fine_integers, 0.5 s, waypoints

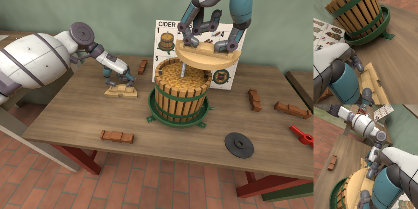R 564 -143 340, -3 1 -100, 46 89 -1, 19, tips 24 30 134, 25 84 136, 9 55 79. L 764 134 55, 0 -1 -100, 15 99 -1, 29, tips 24 -24 134, 24 -93 136, 8 -54 93. Base. Camera 255 -5 505, 64 -4 -76, -7 -100 0
56389,-14296,34045,-7380,-30268,-13,1933,2405,2984,13447,2533,8376,13610,860,5539,7891,76391,13365,5453,2411,31311,-194,2937,2400,-2383,13397,2435,-9272,13583,842,-5448,9282,0,0,0

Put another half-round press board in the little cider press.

58178,-10657,26075,-3086,-30832,-123,414,2464,4394,12910,2776,6874,12918,856,5538,7979,76450,13334,5479,2349,31290,-159,2952,2404,-2358,13396,2445,-9256,13566,797,-5485,9275,64,-64,-6
